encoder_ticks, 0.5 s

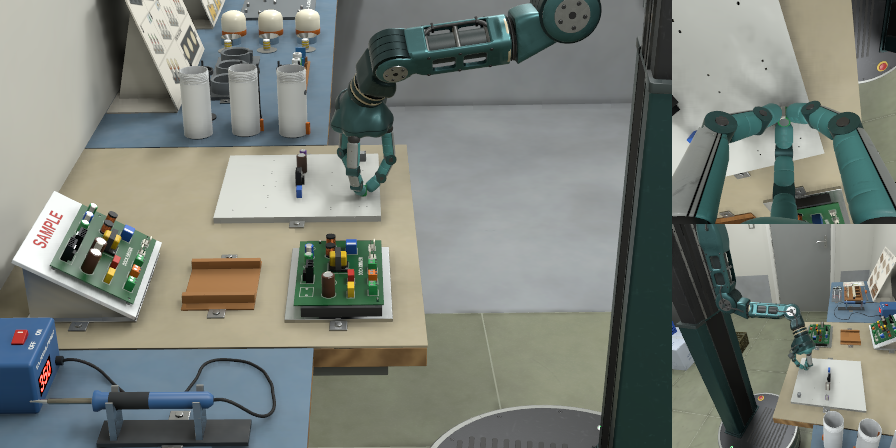R joints -12 -10 94 -36 -63 -115, 356 2 21, 0 0 -100, -75 66 0, 7, tips 0 -11 152, 10 6 152, -11 6 152. Torso joints 833. Base. Camera 115 1656 749, 15 -89 -43, -99 -16 -2
1907,1929,3120,1639,1336,738,7,0,-11,152,10,6,152,-11,6,152,833,0,0,2048

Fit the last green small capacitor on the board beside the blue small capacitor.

1907,1922,3165,1651,1305,712,0,0,-2,147,-3,-2,144,1,-1,145,833,0,0,2048
